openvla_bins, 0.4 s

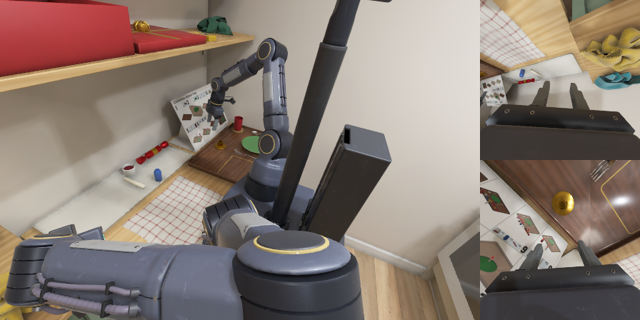R -153 -195 1175, -26 74 62, 43 66 -61, 70. L -352 184 471, -46 21 86, -82 26 -51, 40. Base. Camera 1472, 11 -80 -58

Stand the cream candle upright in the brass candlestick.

75 166 89 144 59 70 162 128 128 128 128 128 128 93 128 128 128
